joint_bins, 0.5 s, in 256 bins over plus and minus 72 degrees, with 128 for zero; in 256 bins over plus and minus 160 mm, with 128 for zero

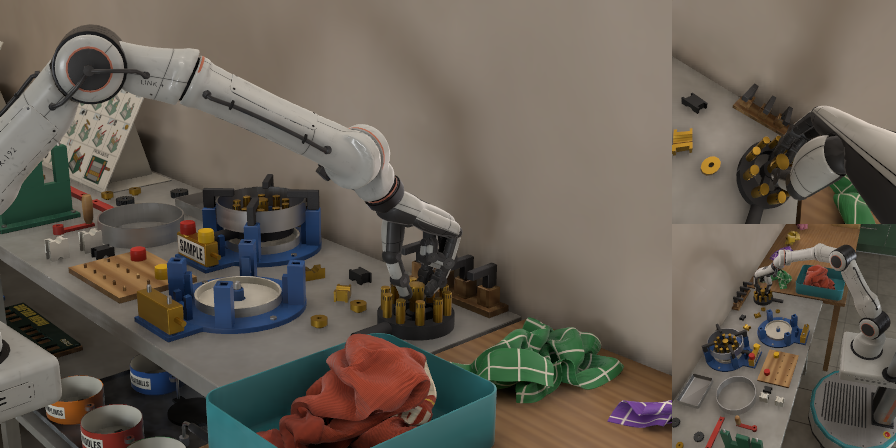R joints 33 37 81 23 36 -57, 728 -336 871, 3 1 -100, 99 -15 2, 19, tips 21 45 176, 33 86 178, 8 84 177, -15 61 80, -31 60 72. Torso joints 437. Base. Camera -455 -1437 1513, 64 70 -31, 74 -68 -1

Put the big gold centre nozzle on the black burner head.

120 124 135 75 114 217 8 128 128 128 128 128 128 128 128 128 128 128 128 128 128 128 128 128 128 128
